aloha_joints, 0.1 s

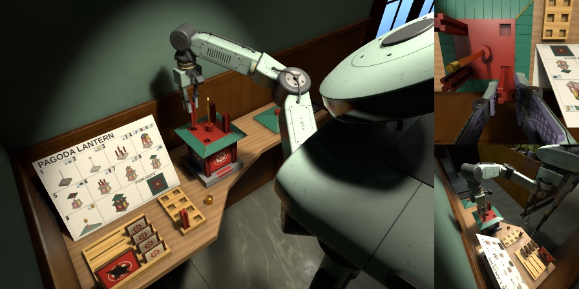R joints 51 111 -79 73 108 -106 35, 784 -109 308, -1 1 -100, 13 99 1, 21. Torso joints 604. Base. Camera 56 422 889, 56 -50 -66, -69 -73 -4
[0.888, 1.935, -1.383, 1.282, 1.892, -1.846, 0.605, 0.18, 0.604, 0.000, 0.000, 0.000]

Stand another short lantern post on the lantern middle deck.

[0.891, 1.924, -1.394, 1.290, 1.872, -1.830, 0.592, 0.09, 0.605, 0.000, 0.000, 0.000]
